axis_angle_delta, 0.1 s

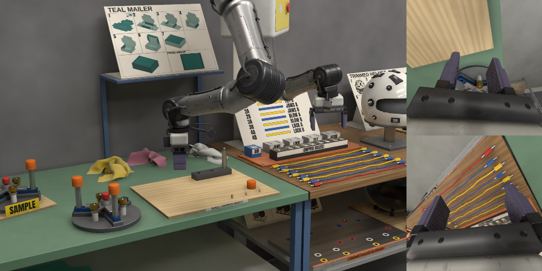R -253 0 221, -4 -4 -100, 96 26 -5, 94. L 164 352 158, -1 0 -100, -34 94 0, 46. Base. Camera -420 1914 672, 30 -92 -25, -95 -30 -2

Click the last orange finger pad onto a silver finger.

right position: 0.0 0.0 0.0
left position: -4.0 -5.3 -1.4; rotation: -0.06 -0.06 -1.00 6.0
base: 0.0 0.0 0.0
